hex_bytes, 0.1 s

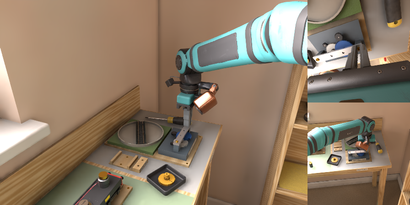R 118 420 747, 0 100 0, 47 0 88, 8. Camera 494, 0 42 91, 100 1 0

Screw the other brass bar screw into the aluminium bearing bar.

8007F88038017FC974FFF
